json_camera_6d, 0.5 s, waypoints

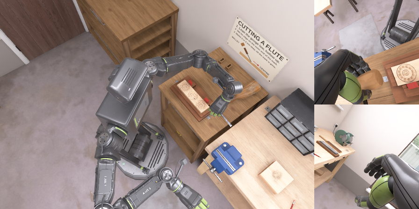R 197 453 1039, 47 66 59, 61 23 -75, 56, tips 15 11 124, 21 82 125, 4 82 125, -12 83 122, -28 85 109. L 337 16 1337, 15 14 98, 65 -76 2, 31, tips 3 -20 123, 21 -65 125, 4 -68 125, -12 -69 122, -27 -65 109. Base. Camera 2278, -2 -42 -91
{"right": {"position": [0.197, 0.453, 1.039], "rotation": [0.634, -0.714, 0.296, 0.615, 0.234, -0.753], "gripper": 0.056, "thumb": [0.015, 0.011, 0.124], "index": [0.021, 0.082, 0.125], "middle": [0.004, 0.082, 0.125], "ring": [-0.012, 0.083, 0.122], "little": [-0.028, 0.085, 0.109]}, "left": {"position": [0.337, 0.016, 1.337], "rotation": [-0.749, -0.630, 0.205, 0.646, -0.763, 0.016], "gripper": 0.031, "thumb": [0.003, -0.020, 0.123], "index": [0.021, -0.065, 0.125], "middle": [0.004, -0.068, 0.125], "ring": [-0.012, -0.069, 0.122], "little": [-0.027, -0.065, 0.109]}, "base": [0.000, 0.000, 0.000]}

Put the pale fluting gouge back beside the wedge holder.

{"right": {"position": [0.197, 0.452, 1.039], "rotation": [0.634, -0.714, 0.295, 0.615, 0.234, -0.753], "gripper": 0.056, "thumb": [0.015, 0.011, 0.124], "index": [0.021, 0.082, 0.125], "middle": [0.004, 0.082, 0.125], "ring": [-0.012, 0.083, 0.122], "little": [-0.028, 0.085, 0.109]}, "left": {"position": [0.366, -0.138, 1.441], "rotation": [-0.741, -0.620, 0.258, 0.645, -0.764, 0.014], "gripper": 0.016, "thumb": [0.011, -0.058, 0.110], "index": [0.021, -0.048, 0.119], "middle": [0.004, -0.054, 0.119], "ring": [-0.011, -0.062, 0.121], "little": [-0.027, -0.065, 0.109]}, "base": [0.000, 0.000, 0.000]}
